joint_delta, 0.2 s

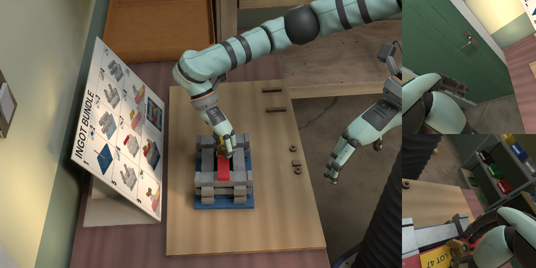R joints 39 48 -20 56 126 -110 -56, 494 -369 136, 0 0 -100, 1 100 0, 31, tips 13 18 104, 18 61 105, 3 63 105. L joints 120 35 -94 99 105 -85 118, 468 -36 403, 0 0 -100, -100 0 0, 81, tips 13 10 103, 18 -89 104, 3 -90 105. Torso joints 351. Base. Camera 885 228 962, -33 -59 -74, -84 54 -5

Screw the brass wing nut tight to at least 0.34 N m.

R499501500503499502502491t500503500i500497500m500497500 L500500500501500500500500 B500500500
